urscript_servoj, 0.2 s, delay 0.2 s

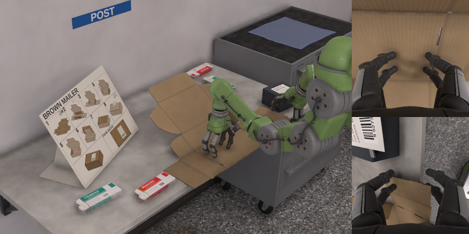R joints 16 -21 45 86 157 99 -45, 525 -293 33, 47 0 -88, -88 2 -47, 66, tips 18 -41 146, 18 41 146, -18 41 146, -18 -41 146. L joints -15 17 32 54 135 127 59, 571 68 18, 1 0 -100, 0 100 0, 60, tips 19 38 147, 18 -38 147, -18 -38 147, -18 38 147. Torso joints 749. Base. Camera -488 1392 1161, 60 -62 -51, -72 -70 0
servoj([0.2816, -0.3665, 0.7810, 1.4961, 2.7417, 1.7307, -0.7778]) # right
rq_move(122) # right
set_thumb([0.018, -0.041, 0.146]) # right
set_index([0.018, 0.041, 0.146]) # right
set_middle([-0.018, 0.041, 0.146]) # right
set_ring([-0.018, -0.041, 0.146]) # right
servoj([-0.2554, 0.2901, 0.5585, 0.9370, 2.3561, 2.2178, 1.0380]) # left
rq_move(133) # left
set_thumb([0.019, 0.038, 0.147]) # left
set_index([0.018, -0.038, 0.147]) # left
set_middle([-0.018, -0.038, 0.147]) # left
set_ring([-0.018, 0.038, 0.147]) # left
set_torso([0.749])
set_base([0.000, 0.000, 0.0000])

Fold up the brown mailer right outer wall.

servoj([0.2214, -0.3749, 0.9592, 1.5376, 2.5490, 2.0499, -0.7439]) # right
set_middle([-0.018, 0.040, 0.146]) # right
servoj([-0.2538, 0.2931, 0.5426, 0.9315, 2.3682, 2.2006, 1.0466]) # left
rq_move(129) # left
set_index([0.018, -0.040, 0.147]) # left
set_ring([-0.018, 0.040, 0.148]) # left
set_base([0.000, 0.000, 0.0001])
